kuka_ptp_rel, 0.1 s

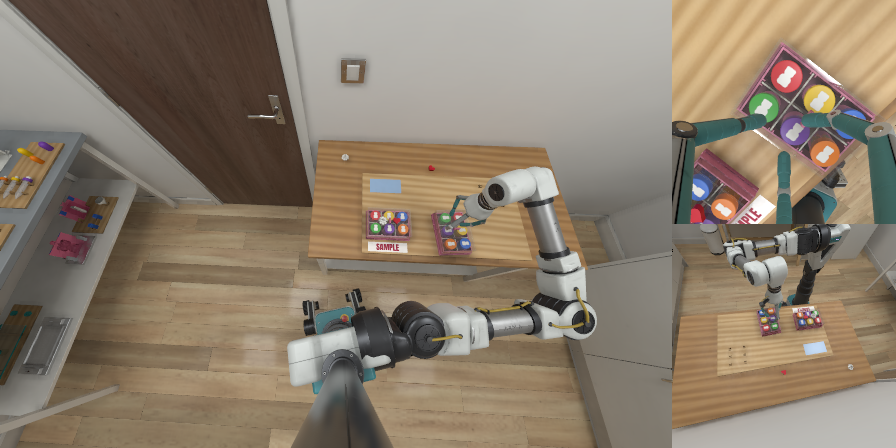R joints 117 103 -88 110 -90 107 11, 355 -524 106, 8 -4 -100, -99 7 -8, 46, tips 0 -29 199, 25 15 199, -26 15 199. Torso joints 252. Base. Camera 140 -23 899, 35 -7 -93, -21 -98 -1

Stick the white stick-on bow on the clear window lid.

PTP_REL {A1 -0.64, A2 -2.47, A3 0.01, A4 0.98, A5 -0.95, A6 -1.80, A7 -0.41}
GRIP(45.7)
